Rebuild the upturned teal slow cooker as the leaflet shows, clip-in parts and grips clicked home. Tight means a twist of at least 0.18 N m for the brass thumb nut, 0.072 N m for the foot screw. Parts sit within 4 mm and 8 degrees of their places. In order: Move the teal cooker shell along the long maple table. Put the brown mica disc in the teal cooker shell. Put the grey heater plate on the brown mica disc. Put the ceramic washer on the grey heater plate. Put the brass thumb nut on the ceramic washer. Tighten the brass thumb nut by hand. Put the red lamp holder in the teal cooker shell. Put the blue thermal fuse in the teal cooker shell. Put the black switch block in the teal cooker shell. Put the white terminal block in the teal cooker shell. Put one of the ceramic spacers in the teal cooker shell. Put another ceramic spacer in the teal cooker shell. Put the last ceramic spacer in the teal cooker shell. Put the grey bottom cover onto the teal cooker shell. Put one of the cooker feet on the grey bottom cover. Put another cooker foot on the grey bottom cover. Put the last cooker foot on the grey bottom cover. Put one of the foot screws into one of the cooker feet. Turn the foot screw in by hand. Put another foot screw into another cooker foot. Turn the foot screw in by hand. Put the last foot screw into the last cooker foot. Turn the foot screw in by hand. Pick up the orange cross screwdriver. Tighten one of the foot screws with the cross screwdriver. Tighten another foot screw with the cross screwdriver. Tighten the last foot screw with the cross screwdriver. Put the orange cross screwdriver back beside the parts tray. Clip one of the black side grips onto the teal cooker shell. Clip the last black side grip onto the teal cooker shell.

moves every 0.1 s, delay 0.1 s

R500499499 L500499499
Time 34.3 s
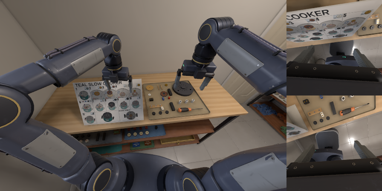C547 R556579337500600500599500490110e581536264 L470591345500600500599500490110e432535277

R500497499 L500497499
R500491499e500492500 L500491499e500492500
R500483498e500483500 L500483499e500483500
R500476498e500478500 L500476499e500478500
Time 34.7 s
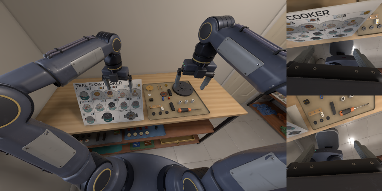C547 R556578337500600500599500490110e581537264 L470590345500600500599500490110e433537277

R500474499e500479502 L500474498e500479501
R499475499e499479502 L500474499e500479501
R500478499e500479501 L499478499e500479500
R500479499e500479500 L500479499e501479500
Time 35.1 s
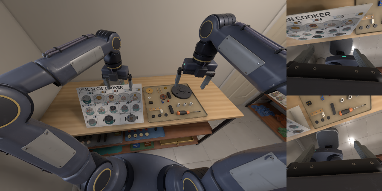C547 R556577337500600500599500490110e580537265 L470589345500600500599500490110e432537277

R500479499e500479501 L500479499e500479500
R499479499e500478500 L500479499e500478500
R500483499e500478499 L500484499e500478500
R500490499e500485499 L500490498e500485500
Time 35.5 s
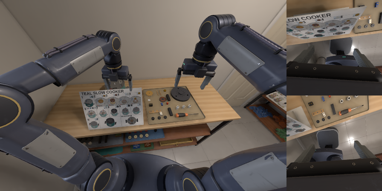C547 R556578337500600500599500490110e581537265 L470590345500600500599500490110e433537277

hold
hold
hold
L500499499
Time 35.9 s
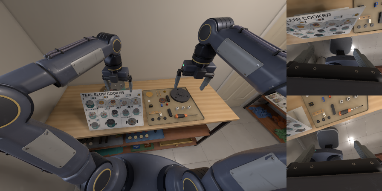C547 R556579337500600500599500490110e581536264 L470591345500600500599500490110e433535277

hold
B506500500
B520500500
B534500500
B540500500
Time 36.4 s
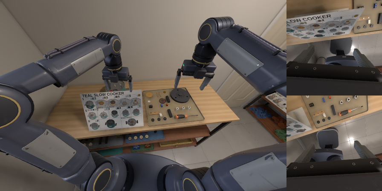C547 R556578338500600500599500490110e581536266 L470590346500600500599500490110e433535279

B535500500
B521500500
hold
hold
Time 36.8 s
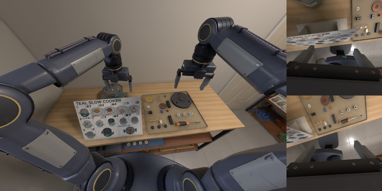C548 R556580337500600499599500490110e580536262 L470592345500600499599500490110e432535274

hold
hold
hold
hold
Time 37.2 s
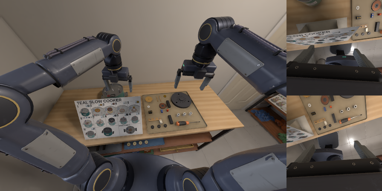C547 R556579337500600500599500490110e581536265 L470591345500600500599500490110e433535277

hold
hold
hold
hold
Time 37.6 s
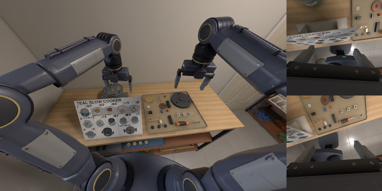C547 R556579337500600500599500490110e581536264 L470591345500600500599500490110e433535277

R502496494500500500460 L496502504500499500460
R506491488500500500460 L492506511501498500460
R512487477500500500460 L485513521502497500460
R518488467 L479519531503496500500
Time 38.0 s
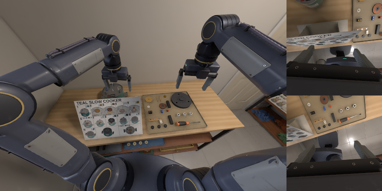C547 R557577334500600500599500490107e581536262 L468593349500600501600500491110e433536278

R522500460500500500460 L474523538503495500500
R523514458500500500462 L472523541503495500500
R522526460 L471523542504495500500
R520533463 L470525543504494501460
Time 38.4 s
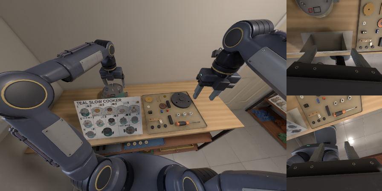C547 R567579318500600500599500490050e584536245 L457602365500600504600500499089e434538287

R517533467 L472524542504494501460
R516530470 L471525543504495500460
R512522478 L471524542504495500471
R507513487 L471524541504494500500
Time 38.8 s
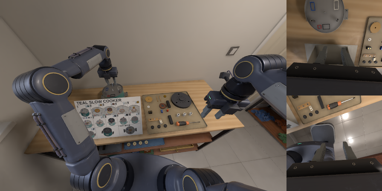C547 R574593305500600500599500490048e583538228 L445613384499600508600500506031e435544300

R503506493 L471525543504494500500
R501501497 L473526541504495500500
L479528532503496501500
L486529522502497501500
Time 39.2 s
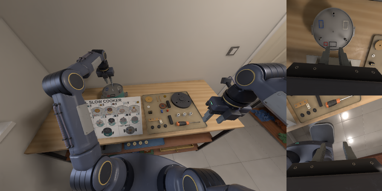C547 R576595303500600500599500490048e582539224 L433625401498599513599500514024e434554314

L493524512
L497518505
L500509502501500500500
hold
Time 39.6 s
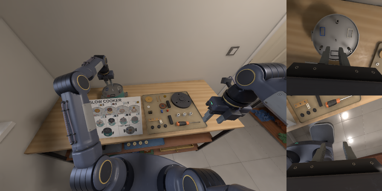C547 R576595302500600500599500490048e583539224 L430634406497599514599500516024e434561321

hold
hold
hold
R500499498 L500498498
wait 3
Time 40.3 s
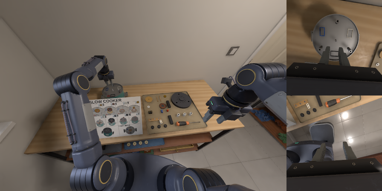C547 R576595302500600500599500490048e582539224 L430634406497599514599500516024e434561321

L500505500
L501512501
L501520503
L501525505
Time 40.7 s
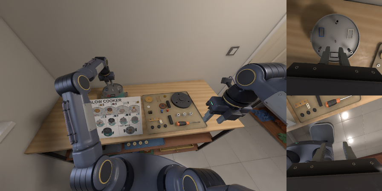C547 R576595302500600500599500490048e582539224 L430639407497599514599500516024e434563322

L502527505
L502523504
L501519503
L500516502
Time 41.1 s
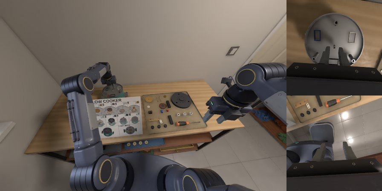C547 R576595302500600500599500490048e582539224 L431648409497599514599500516024e434567325

L499514501
L499512500
L500506500
hold
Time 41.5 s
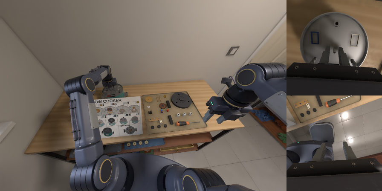C547 R576595302500600500599500490048e582539224 L431654410497599514599500516024e434570327

L500499499
L500499499500500499476
hold
hold
hold
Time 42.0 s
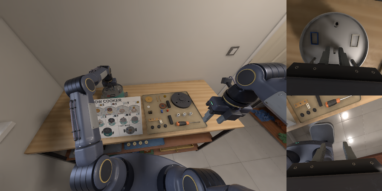C547 R576595302500600500599500490048e582539224 L431655410498599514599499516024e434571328

hold
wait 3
L500496499
L500492499
L500484499
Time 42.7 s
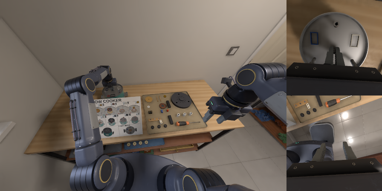C547 R576595302500600500599500490048e583539224 L431654410498599514599500516005e434571327

L500476499
L501472499
L501471499
L500472499
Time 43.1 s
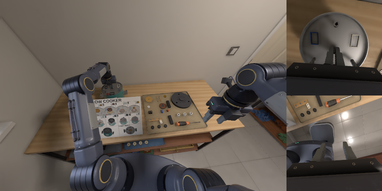C547 R576595302500600500599500490048e583539223 L431647410498599514599499516005e434568326

L500475499
L500481499
L501486499
hold
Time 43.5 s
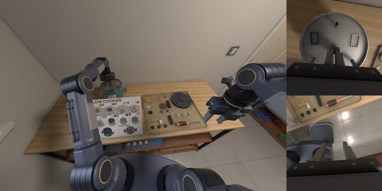C547 R576595302500600500599500490048e583539223 L431639410498599514599499516005e435566324

hold
L500495498
L500495498
hold
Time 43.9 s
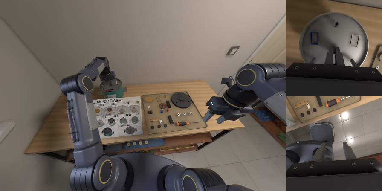C547 R576595302500600500599500490048e583539223 L431638410498599514599499516005e435566324

hold
B500498500
B501493500
B503486501
B505478501
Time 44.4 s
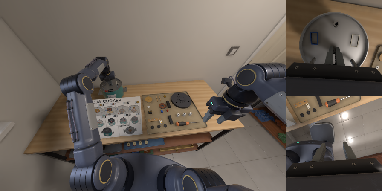C547 R576595302500600500599500490048e583539223 L431638410498599514599499516005e436566324

B507470502
B508462502
B509455503
B510450503
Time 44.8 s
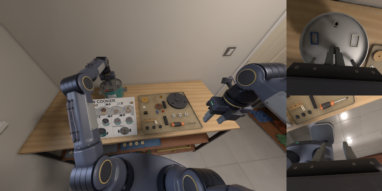C547 R576595302500600500599500490048e583539223 L431638410498599514599499516005e436566324

B511445503
B512440503
B513435503
B514433503
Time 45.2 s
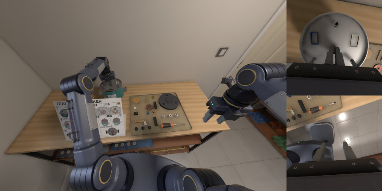C547 R576595302500600500599500490048e583539224 L431638410498599514599499516005e436566324

B515429504
B515429504
B515428504
B514429504
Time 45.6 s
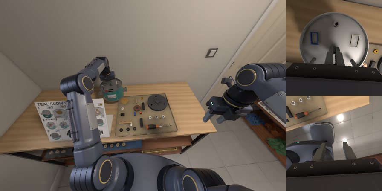C547 R576595302500600500599500490048e583539223 L431638410498599514599499516005e435566324

B514431504
B514431504
B514436503
B513439503
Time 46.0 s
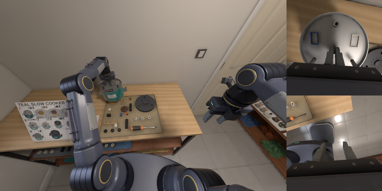C547 R576595302500600500599500490048e585539224 L430638410498599514599500516005e437566325

B512442503
B510448503
B509455503
B508461502
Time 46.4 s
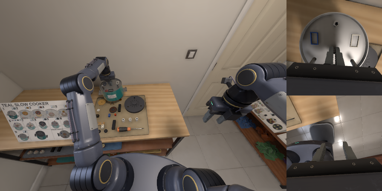C547 R576595302500600500599500490048e582539223 L430638410498599514599500516005e434566324

B507467502
B505476501
B504482501
B502491501
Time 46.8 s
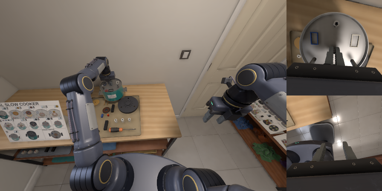C547 R576595302500600500599500490048e582539223 L430638410498599514599500516005e434566324

hold
hold
hold
hold
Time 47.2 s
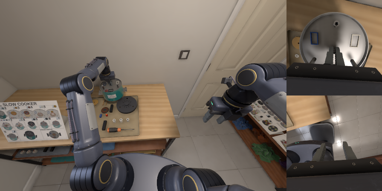C547 R576595302500600500599500490048e583539223 L431638410498599514599499516005e435566324

hold
L504495496
L508495493
L517495489500501500500
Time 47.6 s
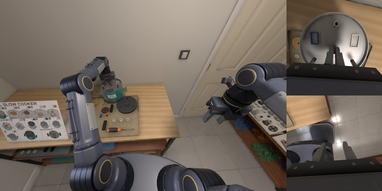C547 R576595302500600500599500490048e583539223 L431638410498599514599499516005e435565324

L525496485
L534496481500502500500
L539495477
L543495475500502499500
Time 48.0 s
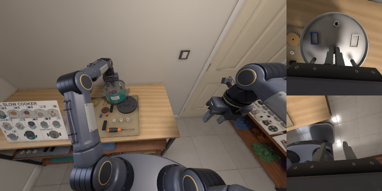C547 R576595302500600500599500490048e583539223 L441638404498599514599500515005e438560320

L542496475500502499500
L542496475500502500500
L542495475500502500500
L543495475499502500500
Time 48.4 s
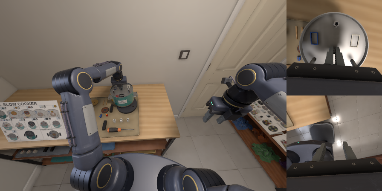C547 R576595302500600500599500490048e582539224 L458638395499599515599500512005e443552314

L542496476500502500500
L542497476500502500500
L543496475500502499500
L543495475500503500500
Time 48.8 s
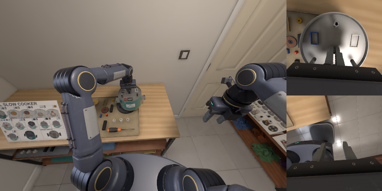C547 R576595302500600500599500490048e582539224 L476639385499599515600500510005e449548310

L541495476
L541496475500502500500
L541497475500502499500
L543497475500502499500
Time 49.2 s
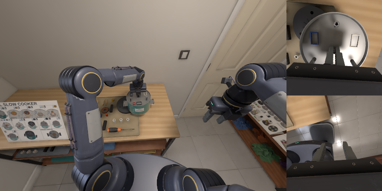C547 R576595302500600500599500490048e582539224 L494638375499599515600500507005e457546307

L543496475500502500500
L542495476500503500500
L541496476
L540500476500502500500
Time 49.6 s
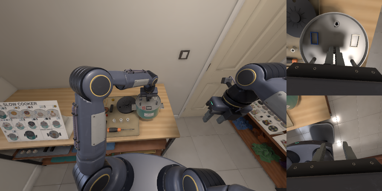C547 R576595302500600500599500490048e582539224 L513638365500599514600500504005e465545305

L539504477
L533513480
L525522484500501499500
L516523489
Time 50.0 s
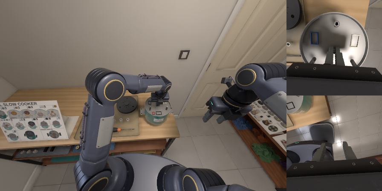C547 R576595302500600500599500490048e582539224 L529642357500599514600500502005e476547304

L509519492
L504512496
L500508498
L499505499
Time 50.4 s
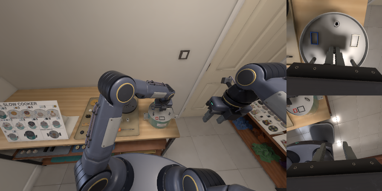C547 R576595302500600500599500490048e582539224 L535652353501599514600499501005e482550306

L498503499
hold
L498499499
hold
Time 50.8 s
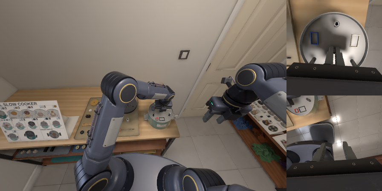C547 R576595302500600500599500490048e582539224 L535655354500599514600500501005e483551307

hold
L498502499500500500519
hold
hold
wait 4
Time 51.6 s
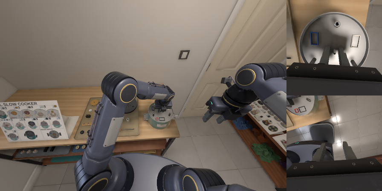C547 R576595303500600500599500490048e582539224 L535655354500599514600500501024e483552307

hold
L499496498
L499490498
L499479496
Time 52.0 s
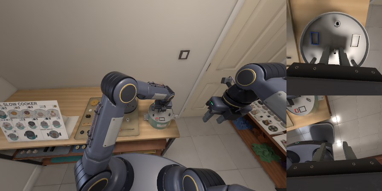C547 R576595302500600500599500490048e582539224 L535654353500599514600500501024e483552307

L499468494
L499461493
L499458494
L499466494
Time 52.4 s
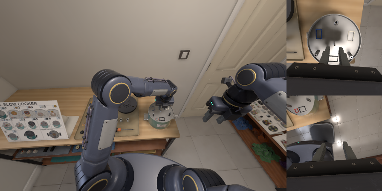C547 R576595302500600500599500490048e582539224 L535641352500599514600499501024e479547303

L499475496
L499486497
hold
L499498499
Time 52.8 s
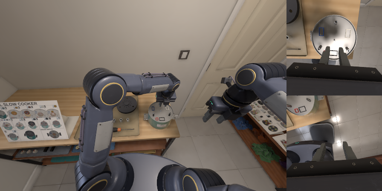C547 R576595303500600500599500490048e582539224 L535632350500599514600500501024e476544299

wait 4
L498500499
hold
hold
L498499499
hold
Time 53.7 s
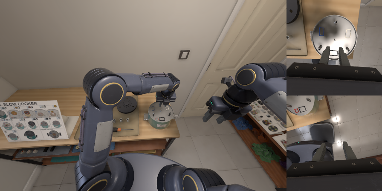C547 R576595302500600500599500490048e582539224 L535632350500599514600500501024e476544299

L498499499500500500540
L493499501500500500540
L485500503499501500540
L471500506497502500540
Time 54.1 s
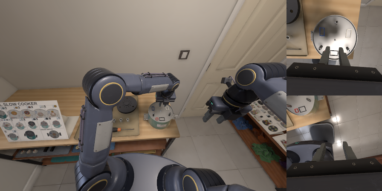C547 R576595302500600500599500490048e582539224 L534632351500599514600500501024e475544299

L460500509496502500540
L452500512496502500539e468498506
L447501513495503500500
L446503513495504500500
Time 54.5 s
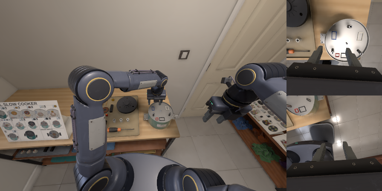C547 R576595303500600500599500490048e582539224 L518632355500600509600500498064e465542301

L446503513496504501500
L446504514497503501500
L448505514498503500500
L447506514498503500500
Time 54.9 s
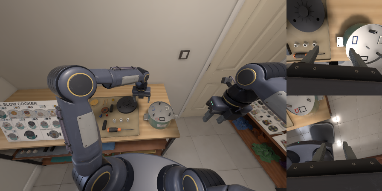C547 R576595302500600500599500490048e582539224 L493634361500600503600500492085e450542302

L447507514498503501500
L448508514499503501500
L448509514500503500500
L447509514500503500500
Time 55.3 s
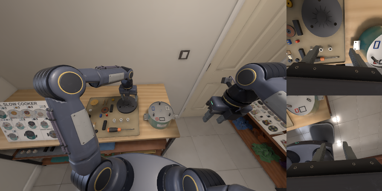C547 R576595302500600500599500490048e582539224 L474637367500600500599500488085e444544303

L447509515500503500500
L448510515500504501500
L448510514500504501500
L449510514500503500500
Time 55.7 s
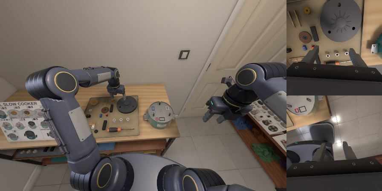C547 R576595302500600500599500490048e582539224 L451641373500600500599500483085e436547305

L448510514500503500500
L448510514501503500500
L448510514501503501500
L448510515500503501500
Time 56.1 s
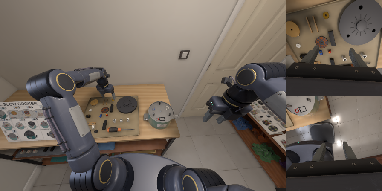C547 R576595302500600500599500490048e582539224 L427646380500600500597500478085e427554310

L449510515500503500500
L448510515501503500500
L448510514501503500500
L450510514500503501500
